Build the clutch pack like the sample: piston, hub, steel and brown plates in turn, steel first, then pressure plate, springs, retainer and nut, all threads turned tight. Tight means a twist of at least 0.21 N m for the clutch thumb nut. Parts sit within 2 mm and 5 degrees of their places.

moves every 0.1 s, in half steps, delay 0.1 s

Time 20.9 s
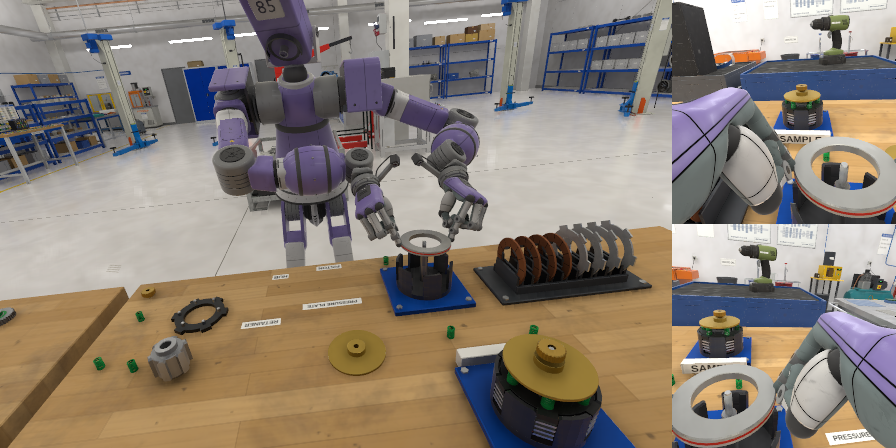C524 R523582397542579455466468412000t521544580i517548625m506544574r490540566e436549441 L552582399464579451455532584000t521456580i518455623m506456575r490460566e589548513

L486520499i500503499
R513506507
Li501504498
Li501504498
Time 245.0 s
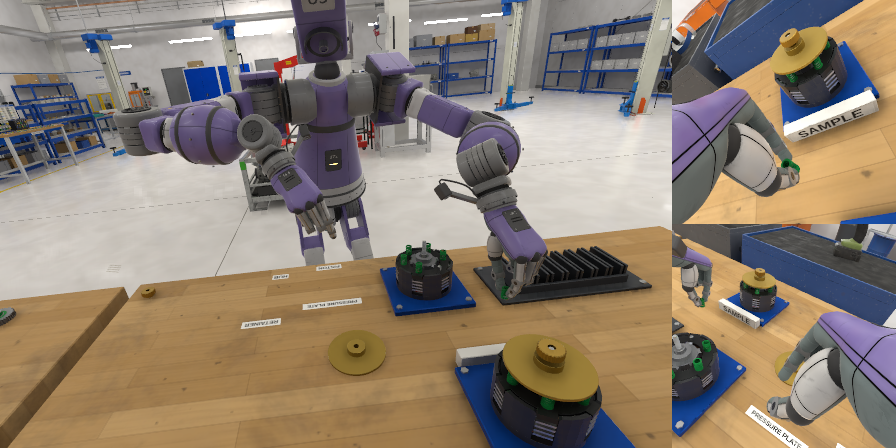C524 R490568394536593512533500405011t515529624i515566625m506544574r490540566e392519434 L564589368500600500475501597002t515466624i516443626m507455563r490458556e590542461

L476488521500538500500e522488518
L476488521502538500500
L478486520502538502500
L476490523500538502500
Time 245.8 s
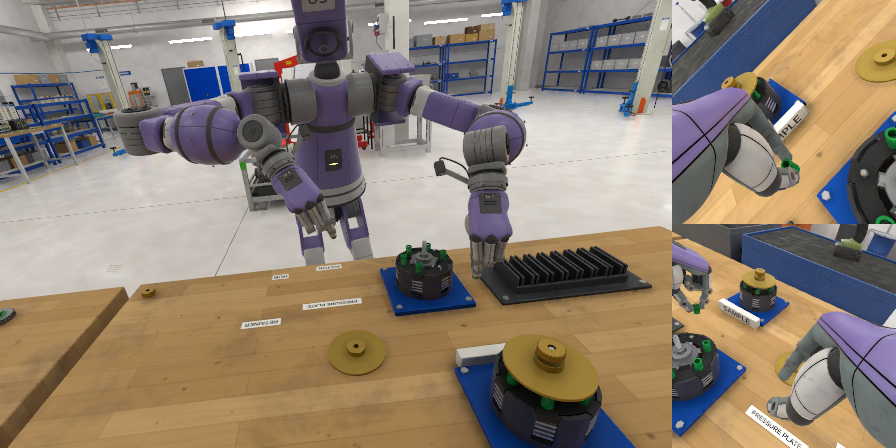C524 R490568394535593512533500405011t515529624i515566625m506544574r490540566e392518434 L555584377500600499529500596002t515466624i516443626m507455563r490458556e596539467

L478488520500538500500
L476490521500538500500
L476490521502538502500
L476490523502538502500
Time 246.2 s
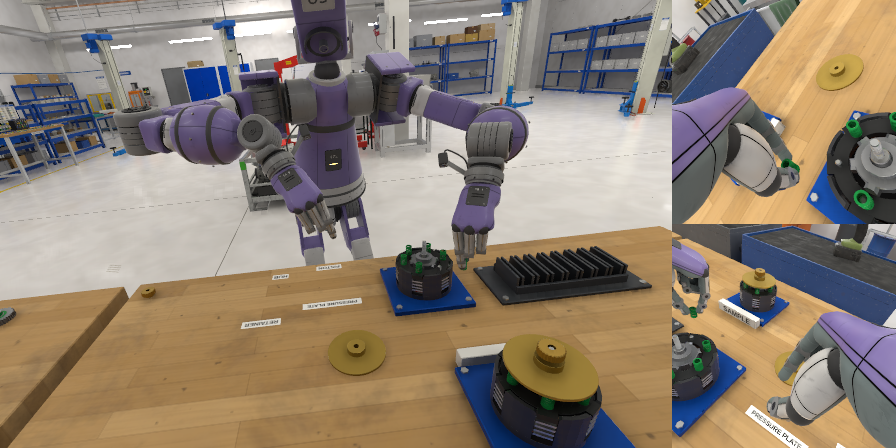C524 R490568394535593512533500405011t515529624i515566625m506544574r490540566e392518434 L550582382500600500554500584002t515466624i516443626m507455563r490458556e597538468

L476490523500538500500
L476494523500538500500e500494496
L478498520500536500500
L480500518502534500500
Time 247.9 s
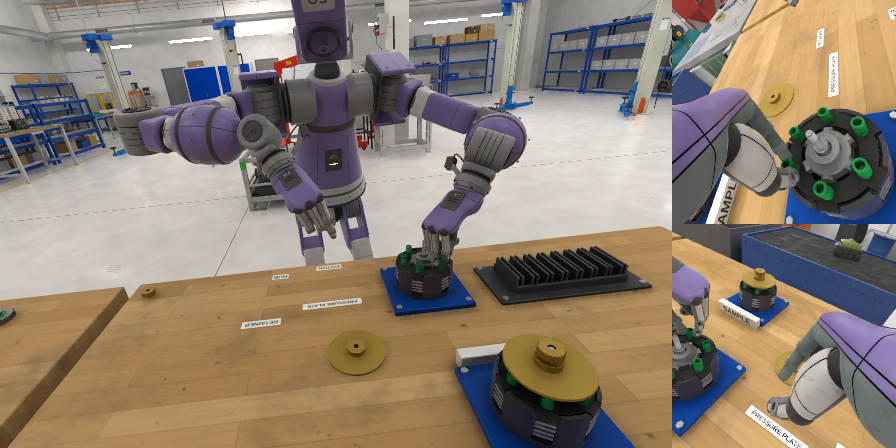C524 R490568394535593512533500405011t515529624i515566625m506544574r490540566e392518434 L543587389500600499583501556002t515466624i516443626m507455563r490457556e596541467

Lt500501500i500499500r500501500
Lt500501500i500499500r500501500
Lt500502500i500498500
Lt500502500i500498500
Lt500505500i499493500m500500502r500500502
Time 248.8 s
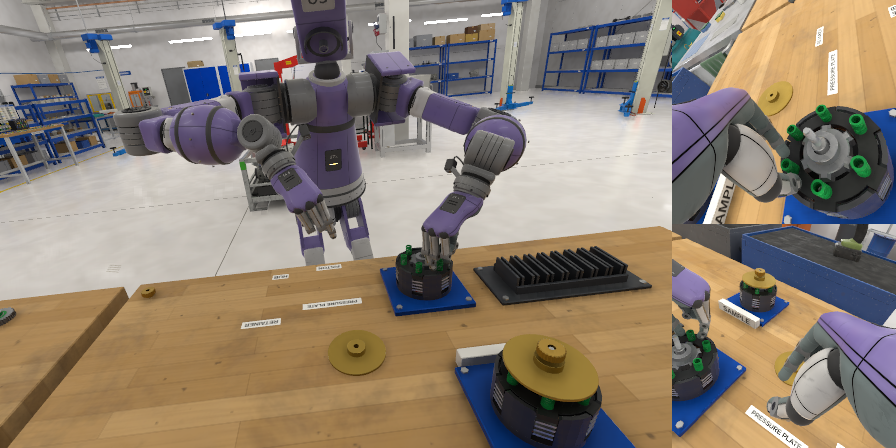C524 R490568394535593512533500405011t515529624i515566625m506544574r490540566e392518434 L543587389500600499583501556012t515472624i515435626m507456568r490460561e596541467

Lm500501504r500500504
hold
Lm500499502
hold
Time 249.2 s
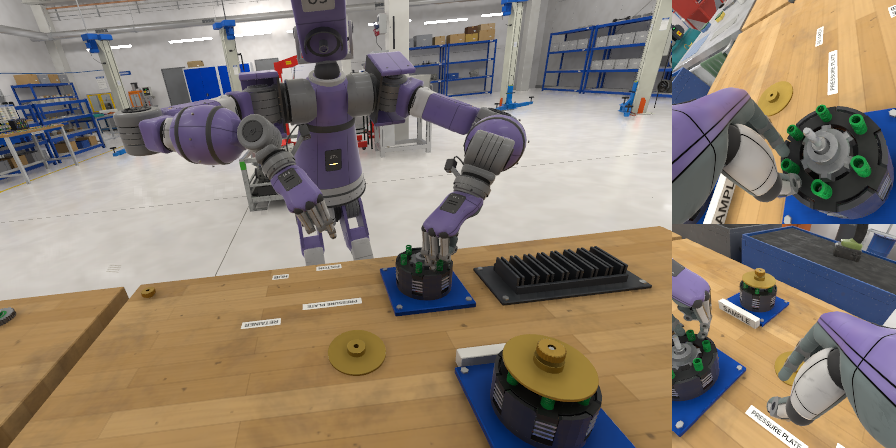C524 R490568394535593512533500405011t515529624i515566625m506544574r490540566e392518434 L543587389500600499583501556011t515472624i515434626m507457573r490460566e596541467

R500502498t500496500i499503500 L500496500m499499502
R504512483498500504500t500490500i499509500 L502476500500498500500
R511524467497500510500t500487500i500512500e529498475 L506456501500496502500
R517538448496500515500e543500465 L521448506503486506500
R519546436494500517500 L537452510505474510500
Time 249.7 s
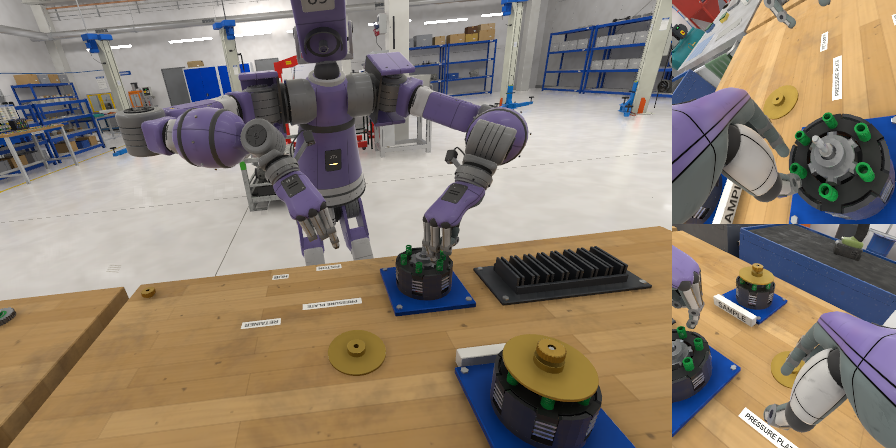C524 R491572388530595511533500406029t515517624i515577625m506544574r490540566e397519430 L545580389499600499581501559012t515472624i515434626m506457574r490460566e598538468

R523554429492500519500 L548460513505468512500
R522558425492500521500 L550474515507466511500
R524558423490500523500 L550484515507466513500
R524560421490500523500e579516464 L552486515505464513500e529486543
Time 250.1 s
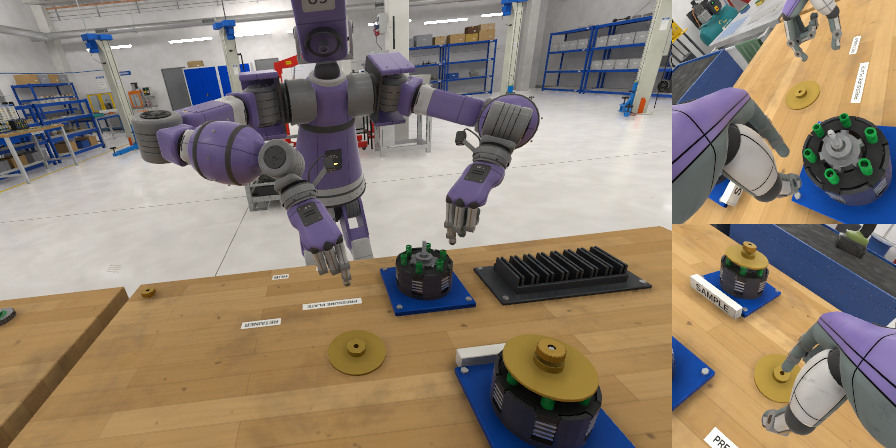C524 R495584372516599506533501406031t515515624i515578625m506544574r490540566e410522422 L554573392490599503564504577012t515472624i515434626m506457574r490460566e604536476

R522556427492500521500e577514470 L552488515505466513500
R521550431492502519500e574516476 L552490515507464511500
R516540446494502515500e561516484 L550490515507464513500
R512532461493500511500e545514491 L552490515505464513500
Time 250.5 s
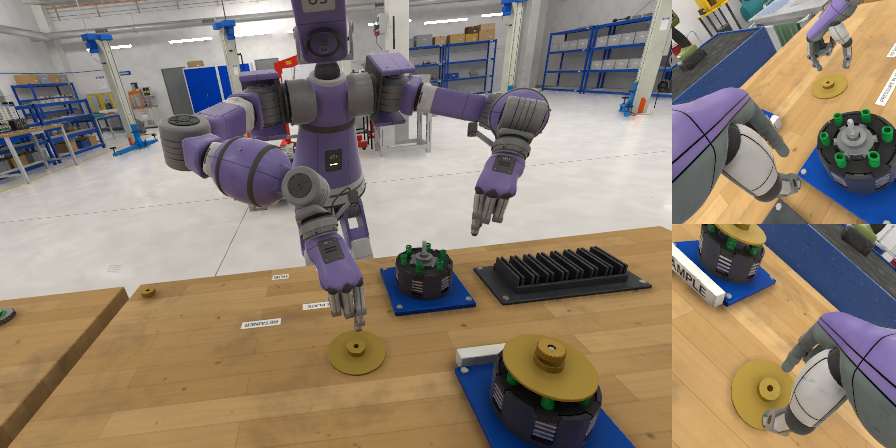C524 R498594359502600502533501405031t515515624i515578625m506544574r490540566e425525416 L564571395481598503542505590012t515472624i515434626m506457574r490460566e609533484

R506516479 L552490517505466512500
R501506492 L552492517507466511500
L550494515507466513500
L550492515505466513500
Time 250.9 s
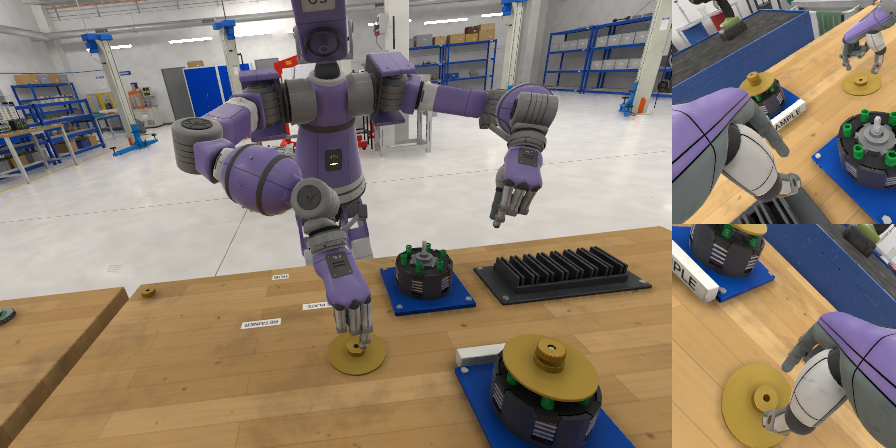C524 R499596356500600500533500406031t515515624i515578625m506544574r490540566e428526416 L575569398471596502518504598012t515472624i515434626m506457574r490460566e612531492

L546492515505468512500
L546492515505470510500
L537492512505474508500
L527496507503482506500
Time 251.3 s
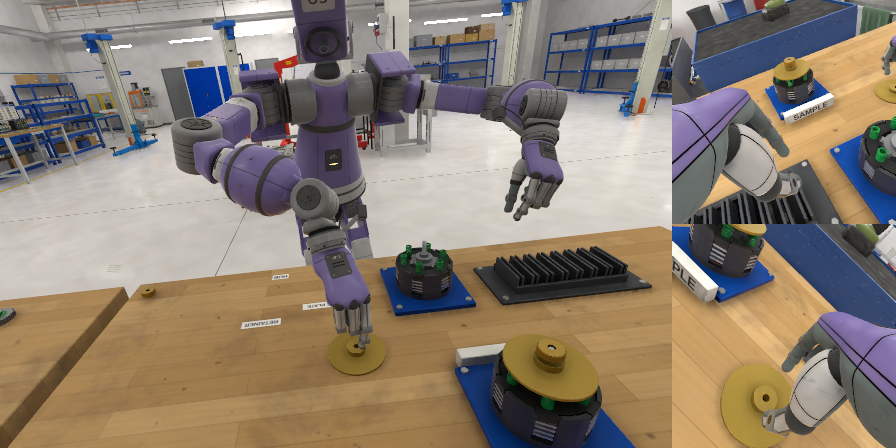C524 R499596356500600500533500406031t515515624i515578625m506544574r490540566e428526416 L584567401464593498497501600012t515472624i515434626m506457574r490460566e614529499

L513498505502490504500
L504500502
L500500500500500500500
hold
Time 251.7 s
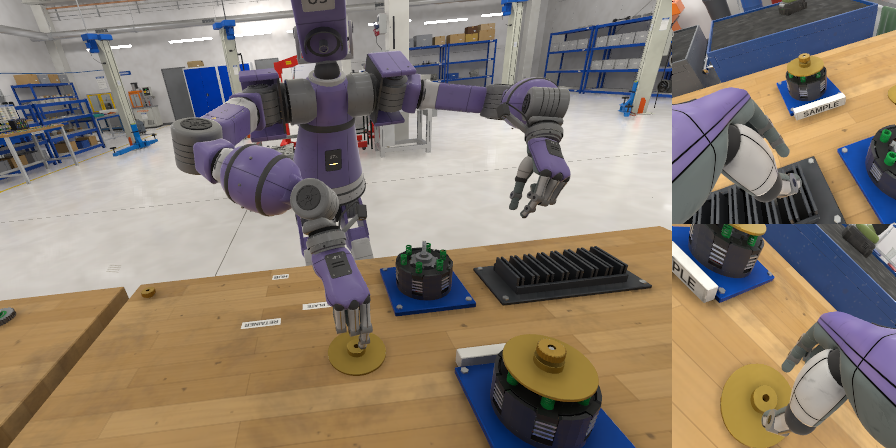C524 R499596356500600500533500406031t515515624i515578625m506544574r490540566e428526416 L585567401463593497493500600012t515472624i515434626m506457574r490460566e615529500

hold
R502510500
R502522500
R500530500
R500530500
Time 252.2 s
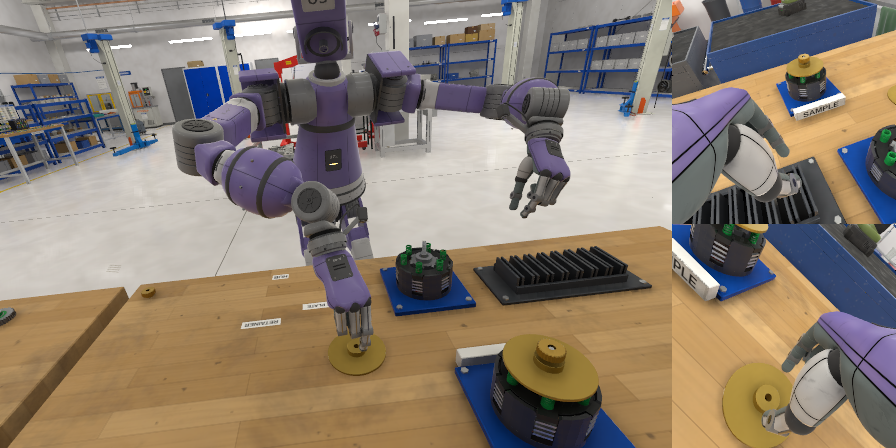C524 R499599356500600500533500406031t515515624i515578625m506544574r490540566e429528416 L585567401463593497493500600012t515472624i515434626m506457574r490460566e615529500

R500530500
R500528502
hold
R500506500
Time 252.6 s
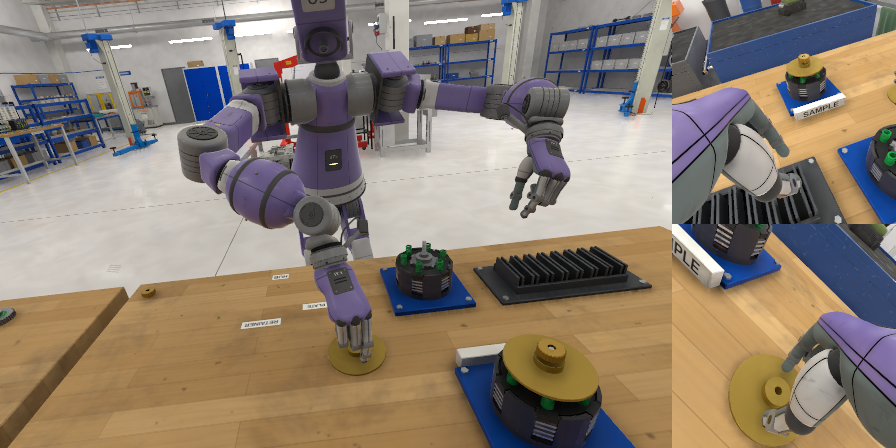C524 R499605356500600500533500406031t515515624i515578625m506544574r490540566e430531416 L585567401463593497493500600012t515472624i515434626m506457574r490460566e615529500

R500502500
Rt500506500i500495500
Rt500512500i500489500
Rt500512500i500488500
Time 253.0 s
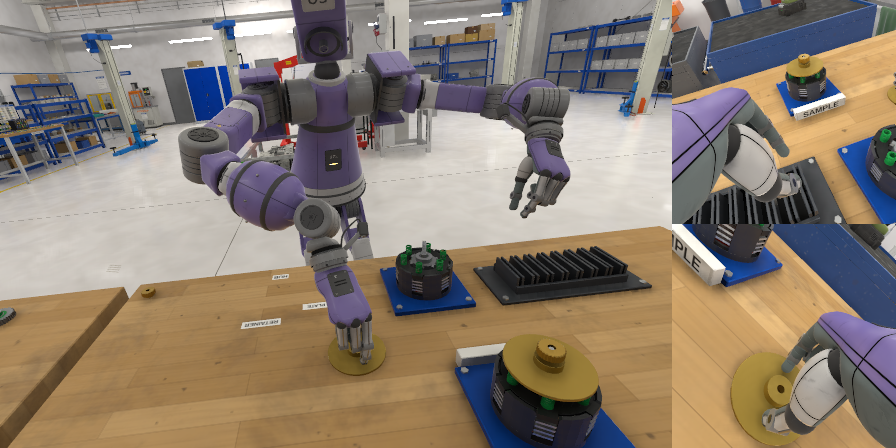C524 R499605356500600500533500406024t515519624i515574625m506544574r490540566e430531416 L585567401463593497493500600012t515472624i515434626m506457574r490460566e615529500

Rt500511500i500488500
Rt500502499i500497499
Rt501507498i501492498m500500498r500500498
Rt502514496i502486496m500500497r500500497
Rt501516496i502485496m500500497
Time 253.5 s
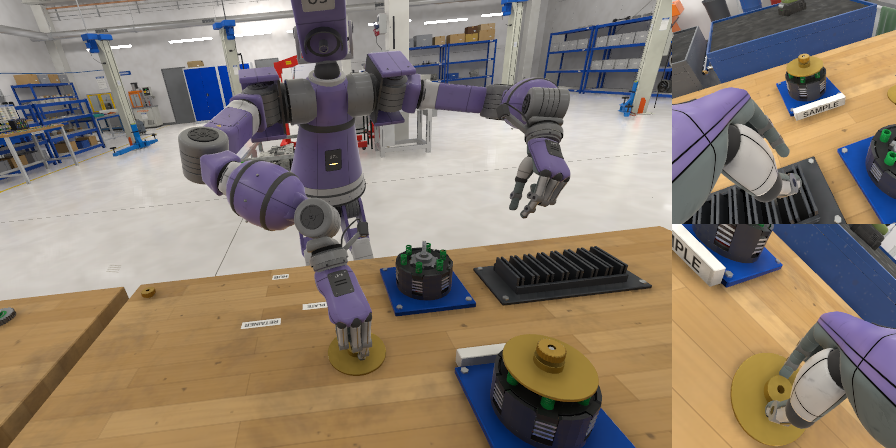C524 R499605356500600500533500406016t515525624i515568625m506544573r490540565e430531416 L585567401463593497493500600012t515472624i515434626m506457574r490460566e615529500

Rt501517496i502484496m500500497r500500497
Ri502484495m500500497r500500497
Rm500500497
Ri502483495m500500497r500500497
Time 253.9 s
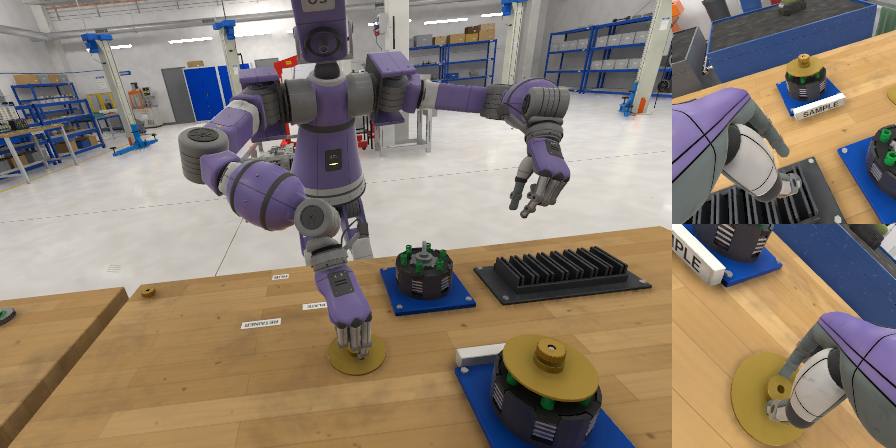C524 R499605356500600500533500406015t515526624i515567625m506544568r490540561e430531416 L585567401463593497493500600012t515472624i515434626m506457574r490460566e615529500

hold
R502488502m500500497r500501497
R504466504
R516440516500502500500m500500497r500501498e495464494
R534422535e501456492
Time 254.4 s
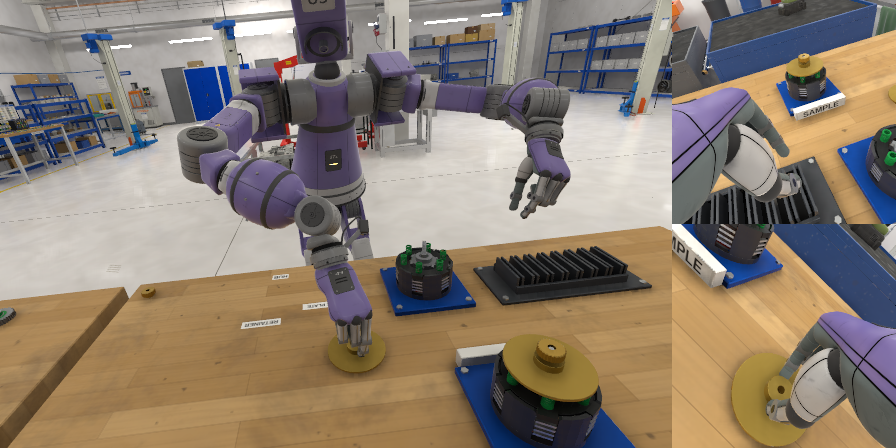C524 R500601357500600500533500405015t515526624i515567625m506544565r490541557e429528416 L585567401463593497493500600012t515472624i515434626m506457574r490460566e615529500

R550420555e513458491
R559428566m500501499r499501499e521466492
R566432573e531468493
R568440575e538472494
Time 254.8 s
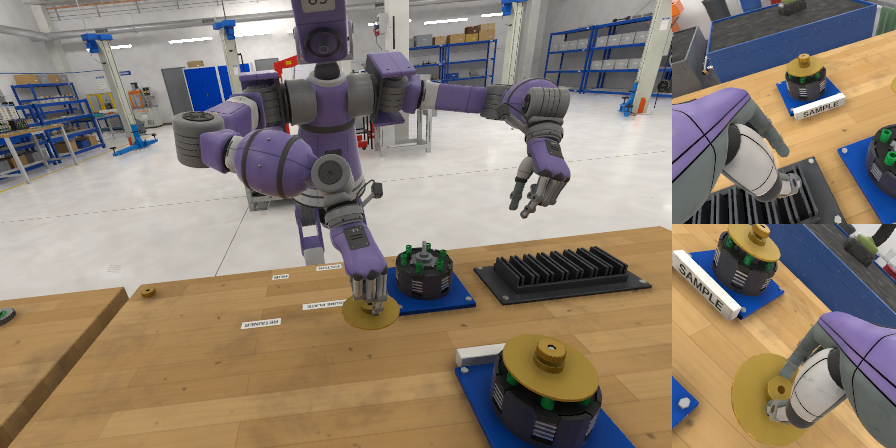C524 R510586368500600500532500405015t515526624i515567625m506545563r490542556e432521414 L585567401463593497493500600012t515472624i515434626m506457574r490460566e615529500

R566440571e546472493
R566442571e550470495
R568442575e558470496
R568442575e562468499
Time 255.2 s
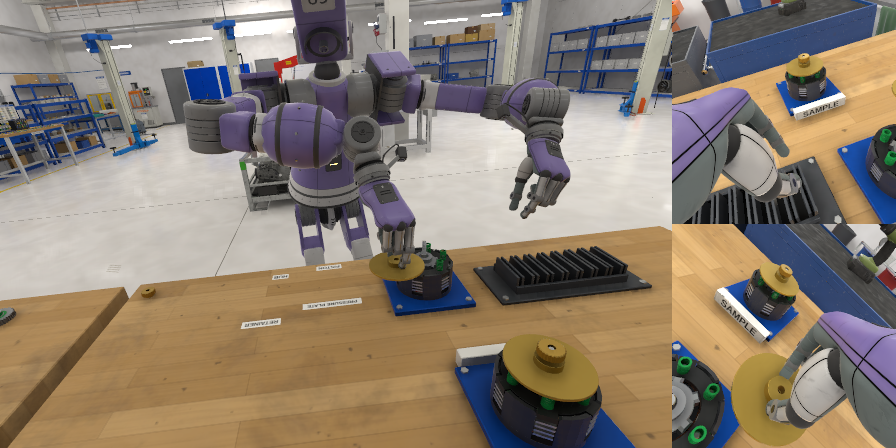C524 R524574383500600500532500405015t515526624i515567625m506545563r489543556e442515413 L585567401463593497493500600012t515472624i515434626m506457574r490460566e615529500

R562462570e561480502
R552486557e555492504
R536516540 L500500500
R518536522
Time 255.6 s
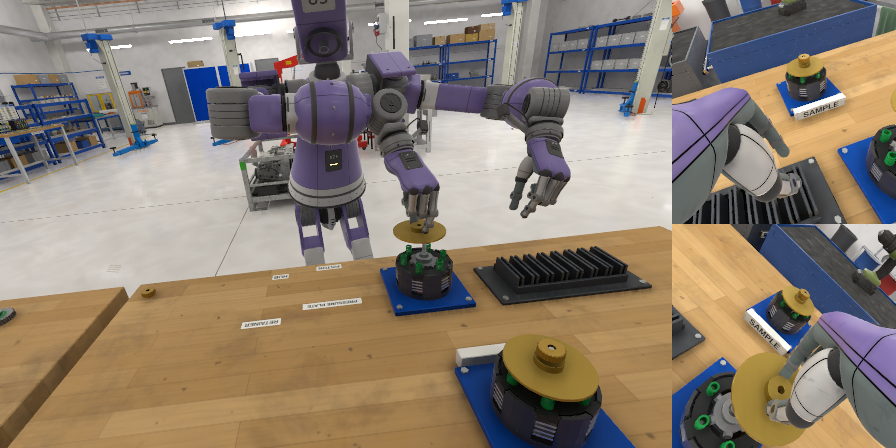C524 R536568396500600500532500405015t515526624i515567625m506545563r489543556e453513414 L585567401463593497493500600012t515472624i515434626m506457574r490460566e615529500

R505538510
hold
R500504500
hold
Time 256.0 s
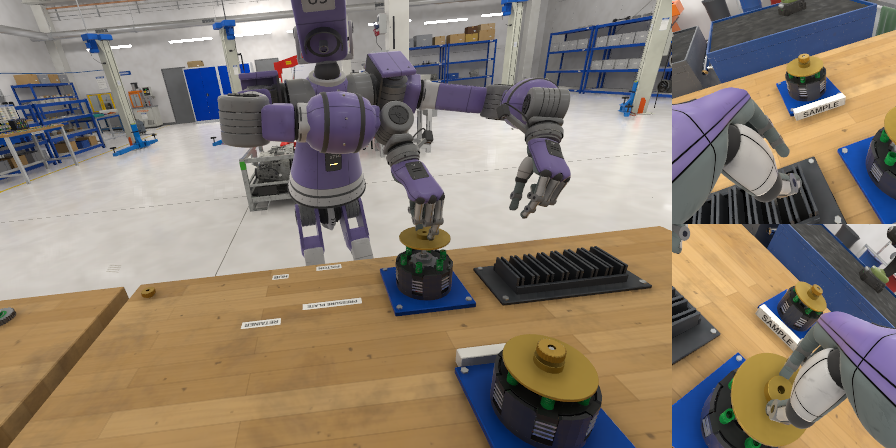C524 R538574397500600500532500405015t515526624i515567625m506545563r489543556e454516414 L585567401463593497493500600012t515472624i515434626m506457574r490460566e615529500

hold
R500504500500498502500
R500512500
R502516502
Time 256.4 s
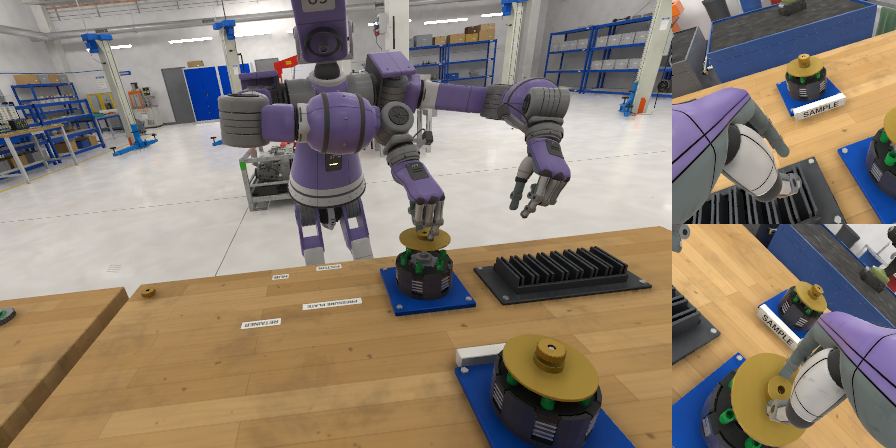C524 R538575397499600500533501405015t515526624i515567625m506545563r489543556e455517414 L585567401463593497493500600012t515472624i515434626m506457574r490460566e615529500

R502518502
R500522500
R500528500
R500524500
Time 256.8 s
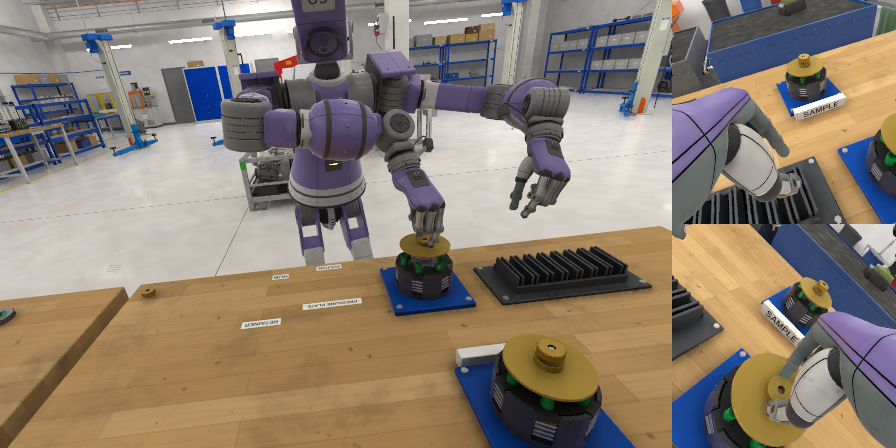C524 R538580397499600500533501406015t515526624i515567625m506545563r489543556e455520414 L585567401463593497493500600012t515472624i515434626m506457574r490460566e615529500

R500514500
R500506500
hold
hold
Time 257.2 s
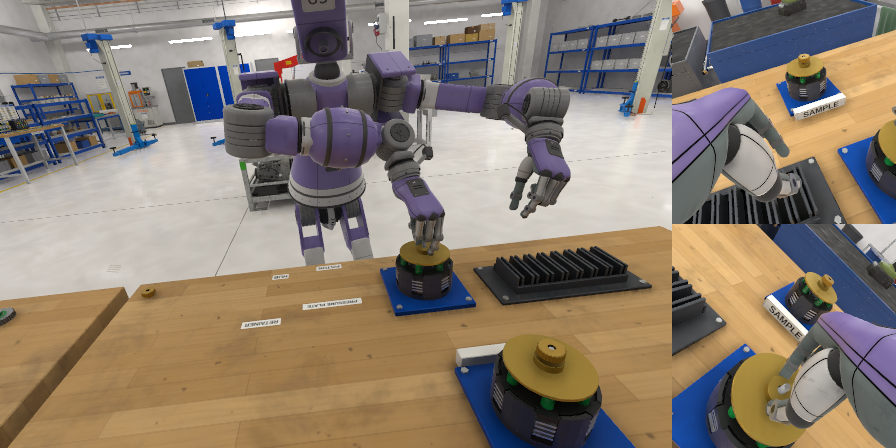C524 R538582397499600500533500406015t515526624i515567625m506545563r489543556e455521414 L585567401463593497493500600012t515472624i515434626m506457574r490460566e615529500

R500502500t500509498i501492498
Rt499500500i500499500e502492500
Rt500499500i500501500
Rt500499500i500502500
Rt500498500i500502500
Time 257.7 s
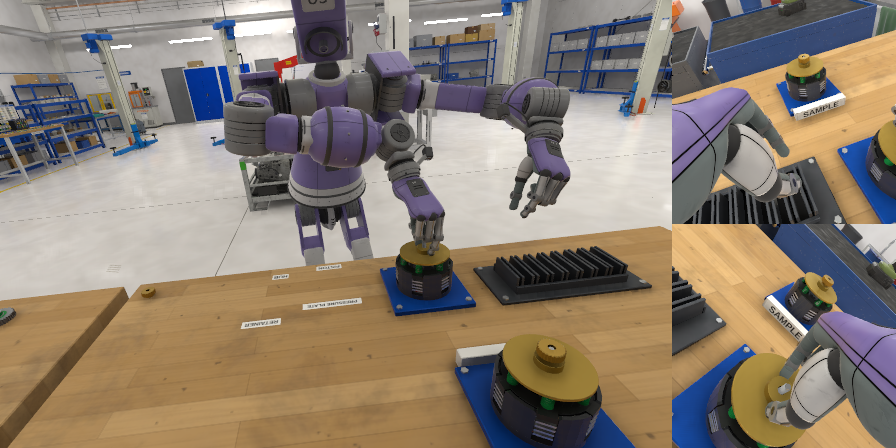C524 R538582397499600500533500406019t514523624i515569625m506545563r489543556e456520414 L585567401463593497493500600012t515472624i515434626m506457574r490460566e615529500

Rt500497500i500503500
Rt500494500i500507500m500499504r500499504
Rt501494500i500508500m500500506r500499505
Rt501494500i500508500m500500506r501499505
Rm500500506r501499505
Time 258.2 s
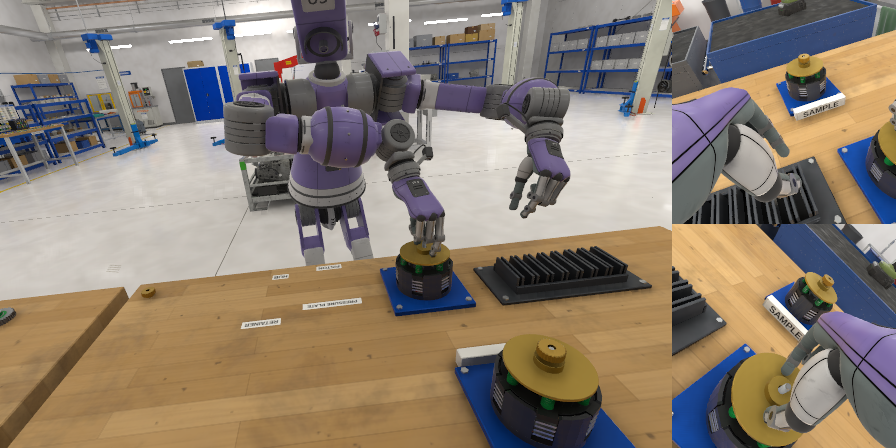C524 R538583397499600500533500406028t515517624i515576625m506545568r490541560e456520414 L585567401463593497493500600012t515472624i515434626m506457574r490460566e615529500

R496488500t500499500m500499505r500499505
R494468501t500503500m500499504r500499504
R474454497i501501501
R439462494498498500500t500502500i501499501
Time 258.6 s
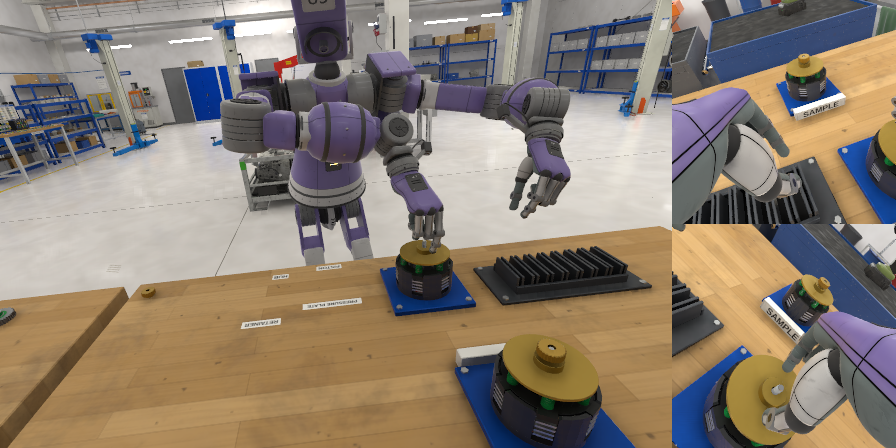C524 R536577397499600500533500406028t515518624i515579625m506544574r490540566e453517413 L585567401463593497493500600012t515472624i515434626m506457574r490460566e615529500

R406478490498496502500t500499500i500498500e405480496
R396498487500494500500e394490503
R392510485502494500500e387498512
R390516488e387504520
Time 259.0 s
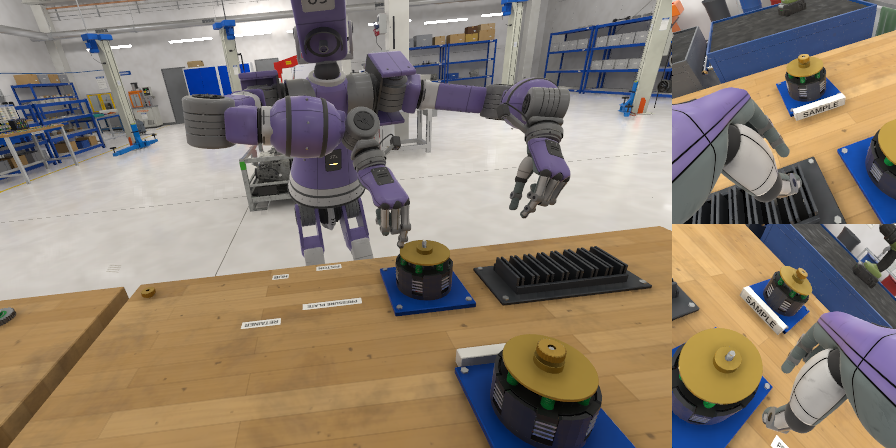C524 R516576395499600499536500407028t515518624i515577625m506544574r490540566e432515414 L585567401463593497493500600012t515472624i515434626m506457574r490460566e615529500

R390518488500496502500e388504528
R390518490500494502500e389506536
R392516489500494500500e392504546
R390518492502496500500e395504555
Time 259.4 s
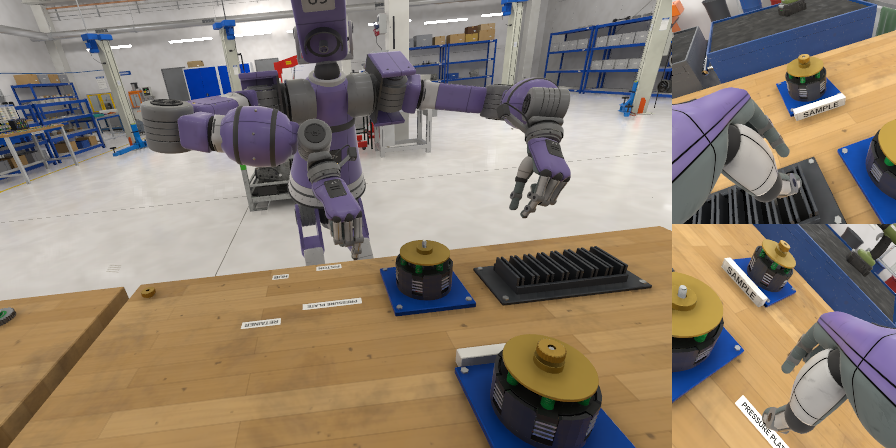C524 R493579394499600499540500408028t515517624i515577625m506544574r490540566e409516422 L585567401463593497493500600012t515472624i515434626m506457574r490460566e615529500

R391516493500496500500e402500563
R393516497500494500500
R392518501500494500500
R388516504500496500500
